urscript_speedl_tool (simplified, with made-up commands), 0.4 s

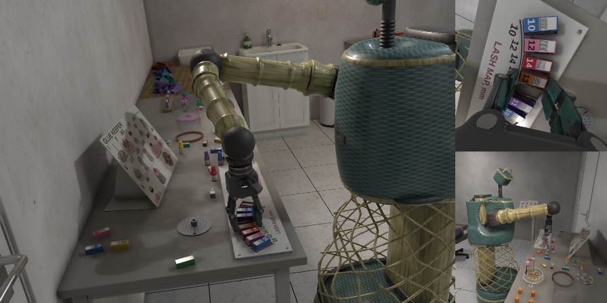R -7 614 983, 0 100 -2, -97 0 -23, 56. Base. Camera 1449, -4 38 92, 100 9 0

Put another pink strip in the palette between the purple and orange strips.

speedl(in_tool([-0.016, 0.054, -0.084, 0.00, -0.06, 0.39]), a=5)
rq_move(117)
set_base([0.000, 0.000, 0.000])
